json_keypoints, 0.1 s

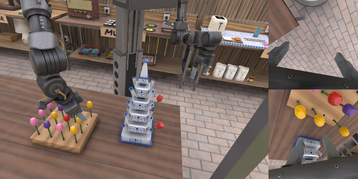R 368 -556 186, -8 38 -92, -99 5 10, 43. L 439 125 222, 0 0 -100, 0 100 0, 110. Camera 882 -688 691, -64 50 -59, 57 82 7
{"right": {"points": [377.0, -601.9, 296.7, 399.0, -557.5, 183.0, 336.7, -554.4, 189.4]}, "left": {"points": [439.5, 124.8, 342.3, 439.5, 189.8, 222.4, 439.5, 59.8, 222.3]}}

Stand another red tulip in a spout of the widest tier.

{"right": {"points": [329.7, -635.5, 296.5, 354.2, -584.0, 186.4, 291.9, -590.3, 187.3]}, "left": {"points": [439.5, 124.9, 342.4, 439.5, 189.9, 222.4, 439.6, 59.9, 222.3]}}
